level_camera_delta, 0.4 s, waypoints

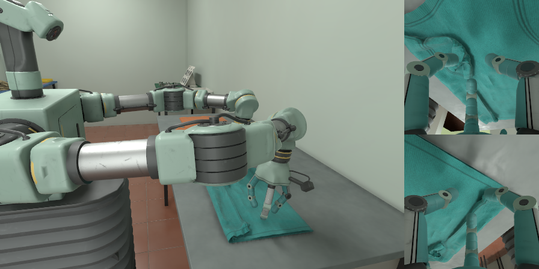R 177 401 556, -13 99 -3, -97 -13 -22, 44, tips 0 -30 147, 26 15 147, -26 15 147. L 132 401 843, -11 99 -2, 97 11 22, 44, tips 0 30 147, 26 -15 147, -26 -15 147. Base. Camera 473, 1 32 95, 100 -2 0

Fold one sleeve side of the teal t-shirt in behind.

R506487502502500491502t500499500i501501500m499500500 L505487501501500494502t500501500i501500500m499499500 B500500500
